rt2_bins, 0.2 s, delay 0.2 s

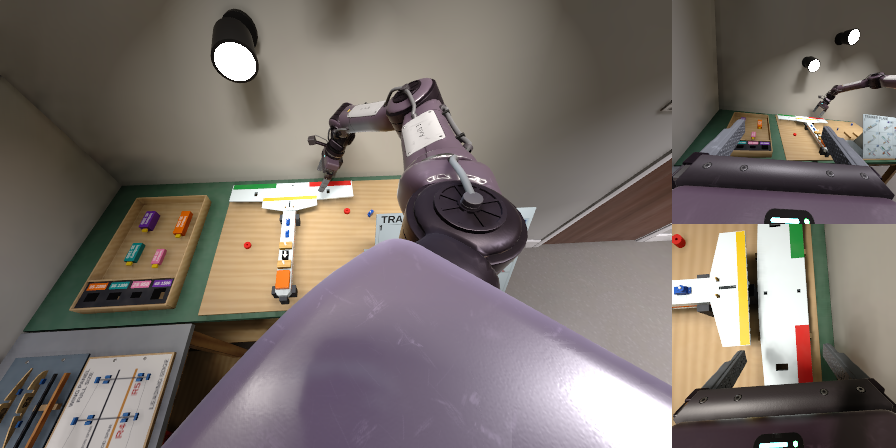R 539 -552 103, 30 27 -92, 66 -75 0, 110. L 448 397 403, 48 -88 -7, -87 -48 10, 110. Base. Head -53 55. Camera 97 -58 727, 34 -46 -82, -80 -60 0

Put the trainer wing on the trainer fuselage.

0 128 128 126 128 128 128 0 128 128 128 128 128 128 0 128 128 128 128 128
